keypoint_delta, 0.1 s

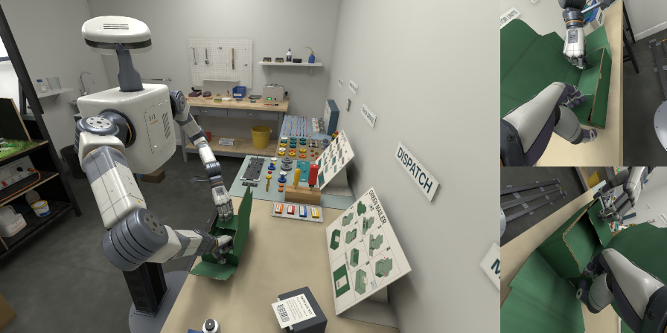R -84 779 673, 41 91 -7, 18 0 98, 0, tips 17 36 106, 19 50 108, 6 46 61, -10 44 55, -22 42 51. L -132 742 891, 8 99 -8, -38 11 92, 63, tips 15 -8 124, 21 -85 125, 4 -86 125, -13 -86 121, -28 -88 109. Base. Camera 812, 0 47 88, 100 -1 0

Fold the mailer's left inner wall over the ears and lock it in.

R501503500497501501497501501t503523483i505480482m500499501r500500500l501499501 L515503506505501486477495487t500500500i500500500m500500500r500500500l500500500 B500500500
